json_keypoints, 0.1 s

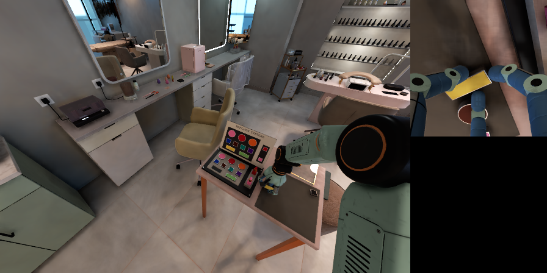R 467 31 18, 0 0 -100, 94 34 0, 29, tips 0 -22 147, 19 11 147, -20 11 147. Base. Camera 50 235 689, 69 22 -69, 31 -95 0
{"arm": {"points": [466.9, 30.6, 137.9, 443.7, 22.8, 18.0, 489.4, 39.4, 17.9], "thumb": [0.0, -21.9, 146.8], "index": [18.7, 11.2, 147.1], "middle": [-20.3, 11.3, 146.7]}, "base": [0.0, 0.0, 0.000]}

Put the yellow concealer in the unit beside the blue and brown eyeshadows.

{"arm": {"points": [466.8, 30.5, 135.8, 447.0, 23.9, 15.8, 486.1, 38.1, 15.8], "thumb": [0.0, -18.0, 146.3], "index": [14.8, 8.8, 146.1], "middle": [-15.9, 9.4, 146.1]}}
